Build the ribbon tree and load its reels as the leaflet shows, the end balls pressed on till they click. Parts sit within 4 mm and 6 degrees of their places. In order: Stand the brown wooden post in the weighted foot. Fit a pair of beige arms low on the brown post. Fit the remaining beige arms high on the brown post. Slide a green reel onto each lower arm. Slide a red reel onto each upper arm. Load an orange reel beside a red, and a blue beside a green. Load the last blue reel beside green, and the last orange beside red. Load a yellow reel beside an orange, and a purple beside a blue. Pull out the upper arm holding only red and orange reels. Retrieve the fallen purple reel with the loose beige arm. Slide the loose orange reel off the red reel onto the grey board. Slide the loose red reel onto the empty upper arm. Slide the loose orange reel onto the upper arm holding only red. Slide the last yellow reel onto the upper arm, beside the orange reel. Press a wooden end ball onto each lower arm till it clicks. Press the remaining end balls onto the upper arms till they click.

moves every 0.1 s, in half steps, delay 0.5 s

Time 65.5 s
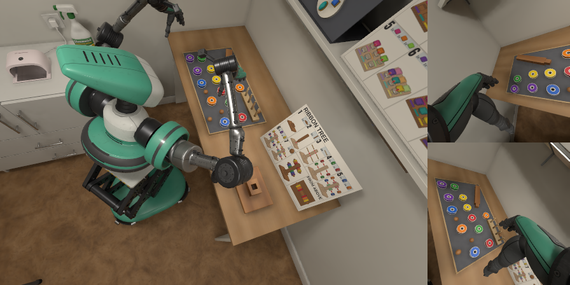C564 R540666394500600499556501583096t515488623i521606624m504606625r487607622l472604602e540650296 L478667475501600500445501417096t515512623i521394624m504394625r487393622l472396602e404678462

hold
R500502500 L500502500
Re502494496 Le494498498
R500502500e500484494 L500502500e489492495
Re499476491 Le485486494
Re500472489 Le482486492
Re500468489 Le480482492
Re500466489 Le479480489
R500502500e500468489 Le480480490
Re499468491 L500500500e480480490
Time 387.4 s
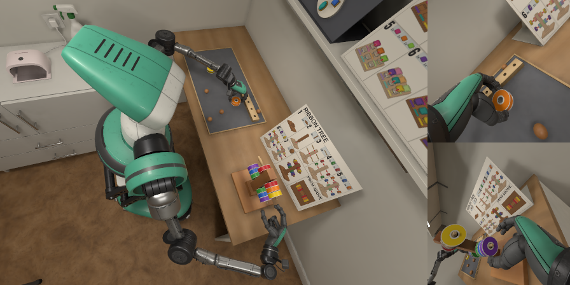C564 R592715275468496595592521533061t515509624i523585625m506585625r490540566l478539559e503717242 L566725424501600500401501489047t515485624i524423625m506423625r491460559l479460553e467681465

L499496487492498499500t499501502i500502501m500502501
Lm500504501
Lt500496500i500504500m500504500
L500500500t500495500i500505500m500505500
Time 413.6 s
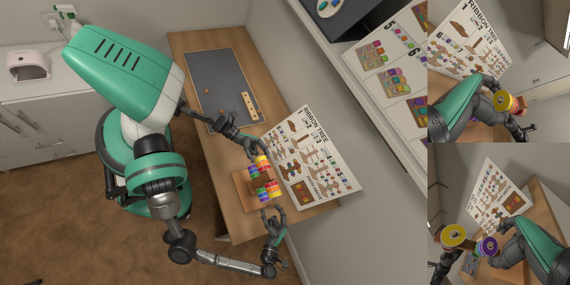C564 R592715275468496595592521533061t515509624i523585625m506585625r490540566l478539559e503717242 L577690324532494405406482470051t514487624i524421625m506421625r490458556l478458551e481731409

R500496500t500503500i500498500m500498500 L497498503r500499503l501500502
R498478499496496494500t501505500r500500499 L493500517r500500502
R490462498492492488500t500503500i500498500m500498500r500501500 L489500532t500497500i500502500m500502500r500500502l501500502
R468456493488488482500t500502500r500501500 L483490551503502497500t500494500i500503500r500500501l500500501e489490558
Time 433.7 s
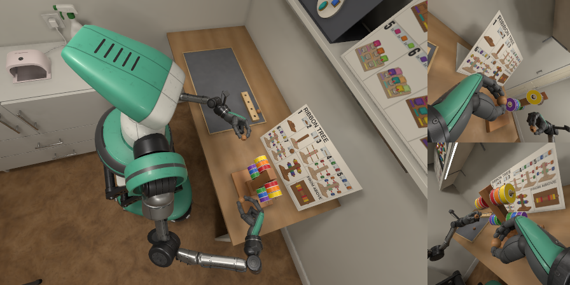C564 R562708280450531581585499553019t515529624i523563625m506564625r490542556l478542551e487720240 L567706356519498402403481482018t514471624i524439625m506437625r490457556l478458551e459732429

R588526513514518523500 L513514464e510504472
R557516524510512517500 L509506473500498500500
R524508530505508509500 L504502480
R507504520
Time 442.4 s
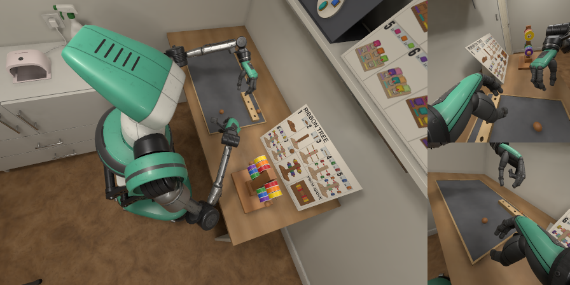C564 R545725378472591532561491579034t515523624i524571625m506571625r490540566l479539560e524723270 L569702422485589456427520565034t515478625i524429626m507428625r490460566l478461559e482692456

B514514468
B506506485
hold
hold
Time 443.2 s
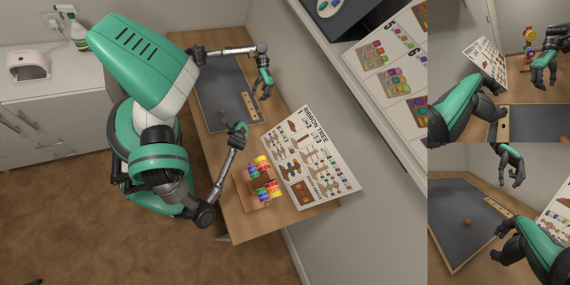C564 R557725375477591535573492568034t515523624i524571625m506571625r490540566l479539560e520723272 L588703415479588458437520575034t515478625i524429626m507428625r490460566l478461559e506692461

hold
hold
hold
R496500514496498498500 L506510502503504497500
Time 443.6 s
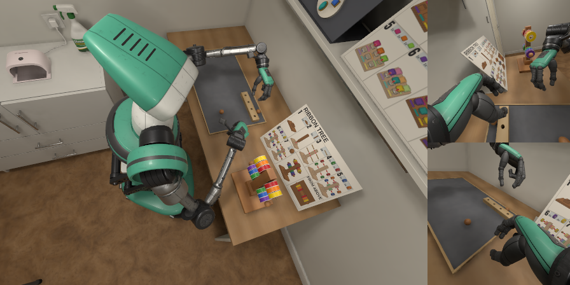C564 R557725375477591535573492568034t515523624i524571625m506571625r490540566l479539560e519723271 L587703415479588458437520575034t515478625i524429626m507428625r490460566l478461559e506692461

R493502527493496495500 L510520502509508493500
R488504545489494491500 L519532501515512489500
R483506562486492488500 L523542501519516486500
R479506576483490484500 L527548503520518482500
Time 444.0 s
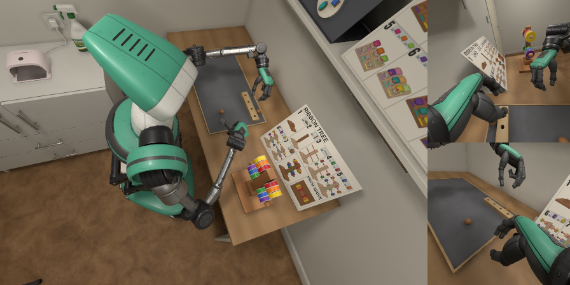C564 R556725374477591536573491568034t515523624i524571625m506571625r490540566l479539560e519723272 L587702415479589458437520575034t515478625i524429626m507428625r490460566l478461559e506692461

R476506583479488483500 L528550505520518482500
R475506585479488483500 L528552505522518483500
R478506584481488483500 L527552503523518481500
R479506576482488486500 L525548502520518482500
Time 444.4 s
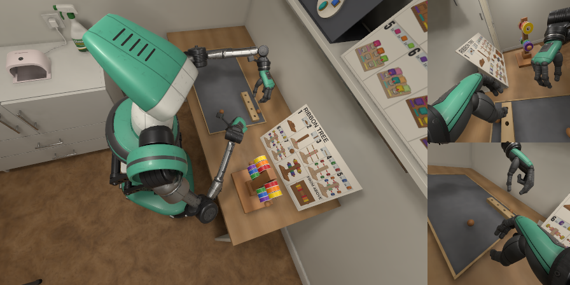C564 R554726381480594529569492572034t515523624i524571625m506571625r490540566l479539560e523723277 L590708415482593467444517581034t515478625i524429626m507428625r490460566l478461559e508692459

R482506564484490487500 L523544503520516484500
R485504546489494489500 L519534501516512487500
R490502528494496493500 L512522503510508491500
R495500513 L504510500
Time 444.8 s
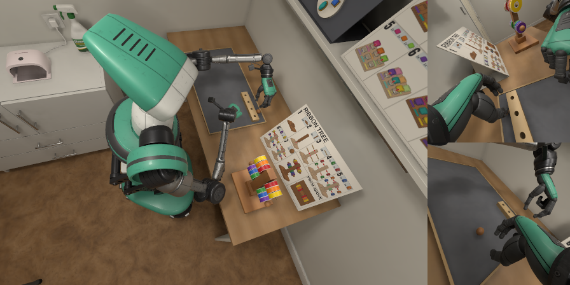C564 R550728399491599513562496578034t515523624i524571625m506571625r490540566l479539560e530721295 L597720417490598485457510590034t515478625i524429626m507428625r490460566l478461559e513692455

R498498504
hold
R500500500
hold
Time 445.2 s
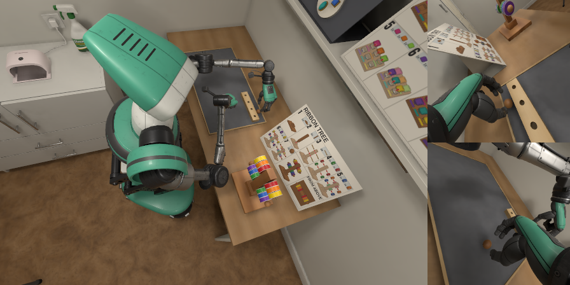C564 R547729411499600502557499582034t515523624i524571625m506571625r490540566l479539560e534716311 L602729418499600498468501595034t515478625i524429626m507428625r490460566l478461559e516693451

hold
R498512499 L501510498
R498524499497500501500 L499522497502500501500
R498536499 L499532497
R496540498t500502500i500498500m500497500 L501536498t500496500i500504500m500503500
R498536499t500505500i500496500m500495500 L500532500t500494500i500506500m500505500
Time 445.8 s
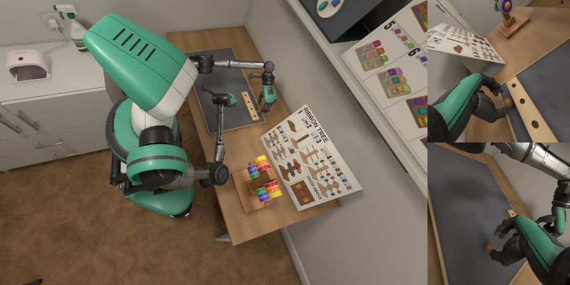C564 R546729412499600502556499583034t515523624i524571625m506571625r490540566l479539560e534715313 L602729418500600499469501595034t515478625i524429626m507428625r490460566l478461559e516693450

R500524500i500496500m500495500 L498522499t500494500i500506500m500505500
R497514501t500504500i500496500m500495500 L500510500t500494500i500507500m500505500
R498504499t500504500i500496500m500495500 Lt500495500i500507500m500505500
Rt500504500i500496500m500498500 Lt500500499i500501499m500505500
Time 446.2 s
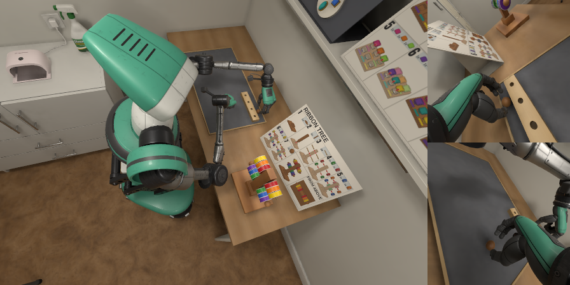C564 R546734412499600500556500583034t515523624i524571625m506571625r490540566l479539560e533717312 L602734418500600500469500595034t515478625i524429626m507428625r490460566l478461559e516694450

Rt500499500i500495500m500500499 Lt500495499i499504499m500501500
Rt500502499i500499500m500498499 Lt501489497i499506498m499502498r500500499l501500499
Rt501508498i499498499m500495498r500500499l500500499 Lt502484496i499508498m499504498r500500497l501500497
Rt501512498i499497499m500494499r500500497l500500497 Lt501487497i499507498m500503498
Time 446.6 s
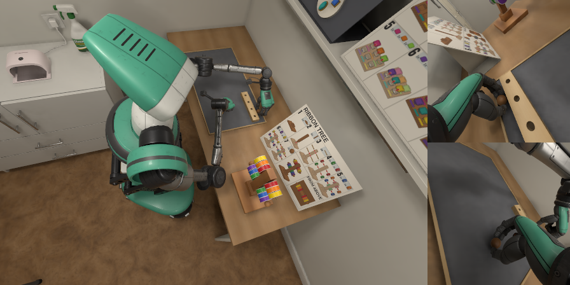C564 R546740412499600500556500583024t515527624i524567625m506566625r490540566l479539560e531719310 L602739418500600500469500595023t515472625i524435626m507434625r490460566l478461559e516696449

R500498500t501510498m500495499l501500497 L498496499m500503499r500500497l501500497
R500486500r500500497 L498482499i499508498r500500497
R500470500r500500497l501501497 L500462500t502489497r500500497l500500498
R500452500 L500440500e504474510
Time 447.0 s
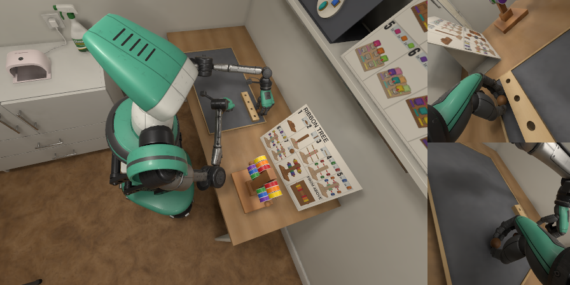C564 R546740412499600500556500583022t515527625i524564626m506564625r490540566l479539560e531719310 L602739418500600500469500595021t515472625i524436626m506436625r490460566l479461559e516696449

R498440499i499495499m500495498r500500497l500500498 L499426497499498502500r500500497l500500498e506468511
R499432491502500501500r500501497l500500498 L498422490495490507500
R500436478503502503500t500509497i499495498l500500498 L493430480488484514500r500499498l500499498
R502446453510506508500t500510497r500501498l500501498e513492464 L492442473484480517500
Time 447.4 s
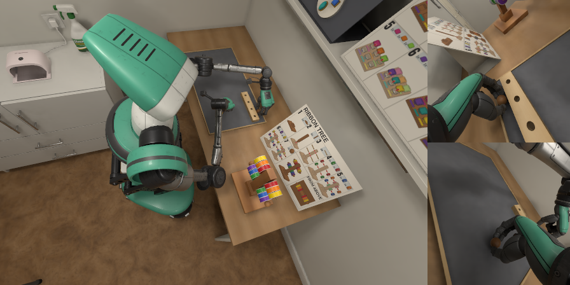C564 R546739412499600500556500583020t515529624i524564626m506563626r490540563l479539557e531718311 L602738418500600500469500595019t514471625i524436626m506436625r490460562l479461556e516696449

R502458427514508514500m499494497r500501498e521490424 L492452468483478521500
R501464414517508516500t501511498l500501499e523482399 L492458468484476522500t503489497r499499499l500499499
R502466412517508516500t501512497m500494498r499501499l500501499e507490399 L492460468483476521500
R502466412516510518500t501513497r499501499 L489458469483476521500
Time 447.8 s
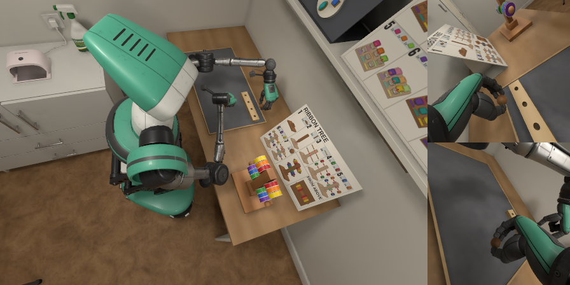C564 R546727411499600501556500583020t515529624i524564626m507563626r490540559l479540554e534715313 L602723417498600498466501594019t514470625i525436626m506436625r491460559l479460553e517690451

R501466414516510518500r500501499 L488458471483476521500i498509497r500499499
R501468414516508518500i500495499r500501499 L488458471483476521500
R500468411516508518500 L489460469483476521500
R500468411516510518500 L489460469483476521500
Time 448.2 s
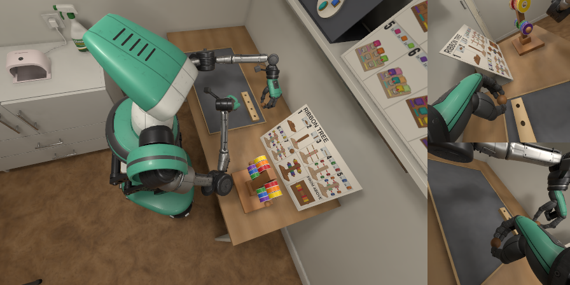C564 R546717398491599511561497579019t515529624i523564625m506563625r490541557l479541552e538713299 L600712410485598485450506587019t514470625i525436626m506436625r490459558l479459552e518688451

R502468412516510518500 L489460469483476521500
R501468414516508518500 L489460469481476520500
R499468413517508516500 L489460469481476520500
R500470411517510516500 L488460471483476521500
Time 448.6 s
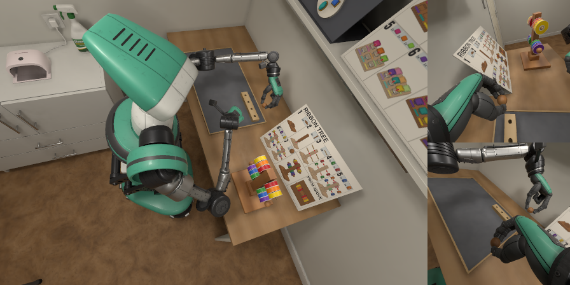C564 R546709379480595525567495574019t515530624i524564625m506563625r490542556l478542551e533714280 L597702403475591468434508575019t515471625i525436626m506437625r490458556l478459551e518688451

R502470412516510518500 L486460470483476521500
R501468414516508518500e434506460 L486460470483476521500
R501468414516508518500e436514476 L486462470483476521500
R504472413518508518500e440518488 L487464469483476521500
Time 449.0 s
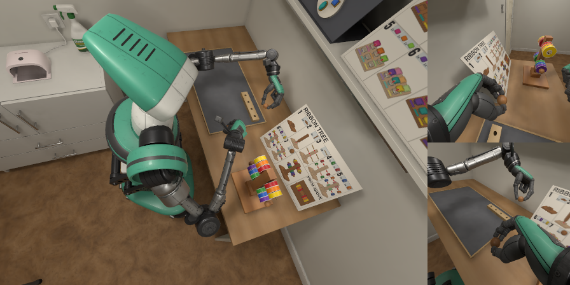C564 R546702361471588538573494569019t515530624i524564625m507563625r490543556l478542551e523715263 L595693396469581451421506561019t515471625i524436626m506437625r490458556l478459551e516689452

R507476410518508518500e449520498 L487468469481476520500
R510480409516510518500e457520504 L486476466480476522500e485504515
R514484408516510518500m499493497 L485482463482476523500e485504515
R519490408518508518500 L483488463483476521500e485510511
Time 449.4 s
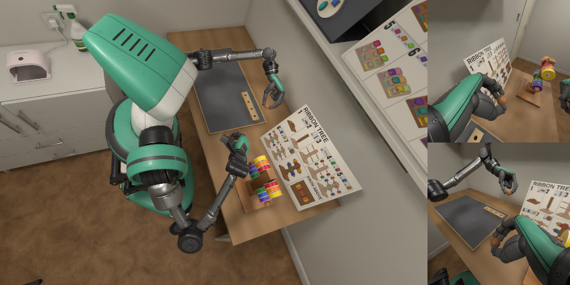C564 R546694342465578551578494562019t515530624i524564625m507563625r490543556l478542551e509715250 L592684388467569435411500545019t515471625i524436626m506437625r490458556l478459551e515690454

R522496410519508517500 L483494463483476521500
R525500409517508516500 L482500460483474521500
R527504409516508518500 L483508458483474521500
R527504409516510518500 L482514456483476521500
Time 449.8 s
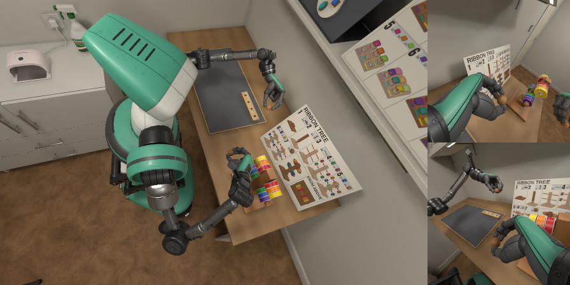C564 R548688324460566564583497556019t515530624i524564625m507563625r490543556l478542551e497719249 L589677381471553421405491529019t515471625i524436626m506437625r490458556l478459551e512691456

R529504410519510517500 L480518455483476521500
R530504413519510517500 L480522455483476521500
R532506414516508518500e495472470 L480524455483476521500
R538506418518510518500e499466465 L478524454483476521500
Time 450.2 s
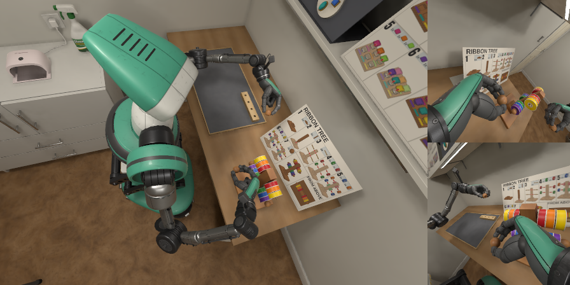C564 R552686305458551575587500549019t515530624i524564625m506563625r490543556l478542551e492722250 L586675372480538410403478513019t515471625i524436626m506437625r490458556l478459551e508694458

R550508428520512519500 L477524451483476521500
R564510446521512517500 L479524452483476521500
R575512466521512517500t500511496i498494498 L479524452482476523500
R583514487518510518500 L481524453482476523500
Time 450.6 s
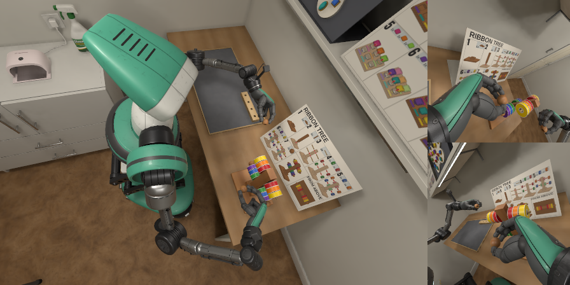C564 R558687286458535584590505543019t515530624i524564625m506563625r490543556l478542551e492721249 L583678362492523403407464499019t515471625i524436626m506437625r490458556l478459551e506697459

R585516503516510518500 L479522452483476521500
R579514513515510515500 L480520450483476519500
R563510520512510512500 L484518450484478517500
R536506524508506508500 L492510456488484512500e509526452
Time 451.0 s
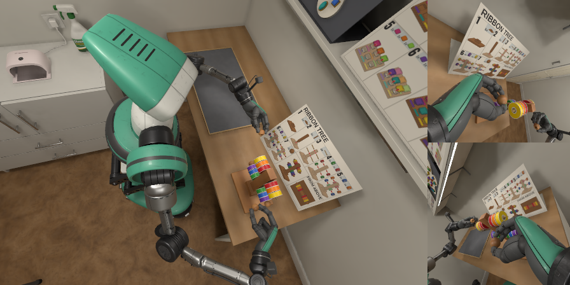C564 R569688271461516591592512537019t515530624i524564625m506563625r490543556l478542551e495715244 L578683351507510401414450489019t515471625i524436626m506437625r490458556l478459551e505703456

R512502524 L499504465
R499500517502502501500 L501500481499498502500
L500500494
R499498502500502500500
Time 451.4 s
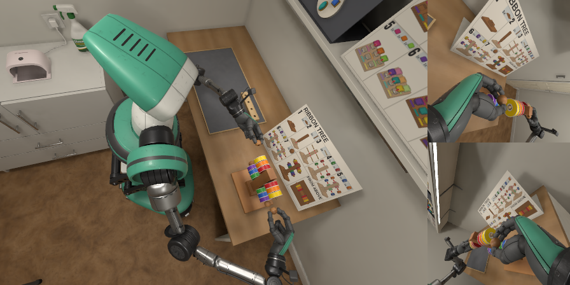C564 R585690270466501594592518534019t515529624i523564625m506562625r490543556l478542551e506712245 L575687342522501402425437483019t515471625i524436626m506437625r490458556l478459551e506713446

Lt501489497r500499499
hold
hold
R501500503 L498500499
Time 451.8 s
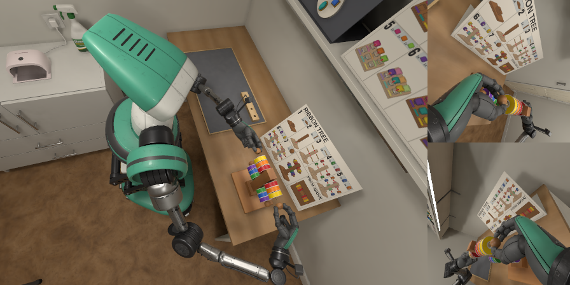C564 R592691274468495595593520532019t515529624i523564625m506562625r490543556l478542551e508713248 L575689333531496405431430481019t515471625i524436626m506437625r490458556l478459551e508716438

R500500506502500501500 L498500495498498499500e495514487
R498500510 L497498492e491520479
R498500510502500501500t499512497i500495499 L495498491498498499500e492520477
R499500508502500501500 L497498492e494514482
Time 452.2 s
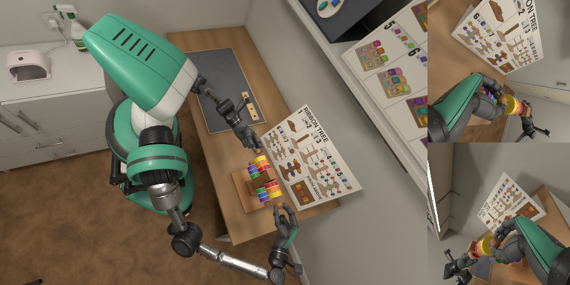C564 R592691275470495595593521531019t515529624i523564625m506562625r490543556l478542551e507713248 L575689333531496405432430481019t515471625i524436626m506437625r490457556l478459551e508716437

R499500508 L501500492
R497498507 L503498493
R497500507 L501500492
R497500507 L500498494
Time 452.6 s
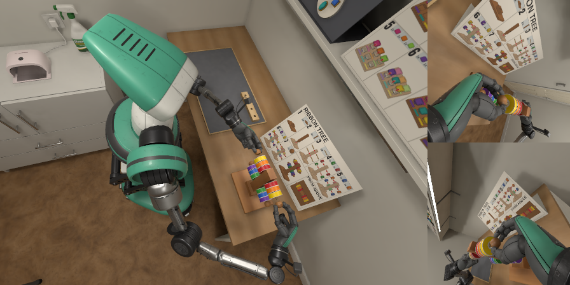C564 R592691276470494595593521531019t515529624i523564625m506562625r490543556l478542551e507714248 L574689332532495405432430480019t514471625i524436626m506437625r490457556l478459551e507719435

R497498507 L500498494
L502498494
R499498502
L500500500
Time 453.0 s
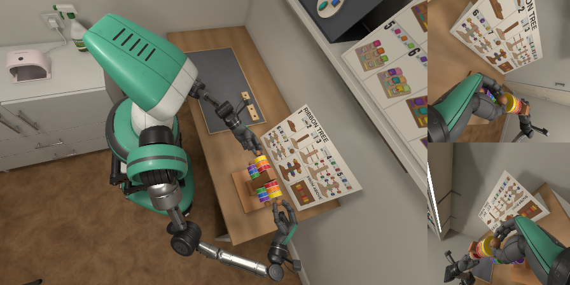C564 R591691278470493595593521531019t514529624i524563625m506562625r490543556l478542551e506715249 L575689331532495406431430480019t514471625i524436626m506437625r490457556l478459551e507720432

Rt502512497
hold
hold
hold
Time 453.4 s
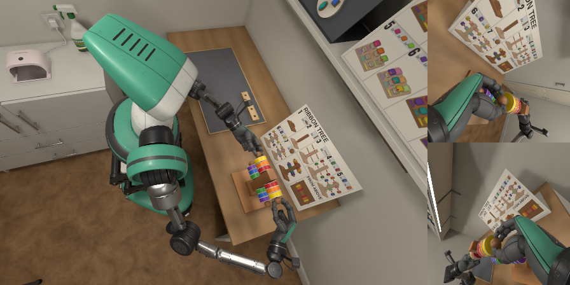C564 R591691279470493595593521531019t514529624i524563625m506562625r490543556l478542551e506715249 L575689329532495406431430480019t514471625i524436626m506437625r490457556l478459551e507720431

hold
R499500502t501517495i498492497m500492496 Lt503485496i498511497m500504499
R498500506t501518494m500491496 L500500496500502500500t503484496
R497500507t502519494i498491497m500490496 L500500494
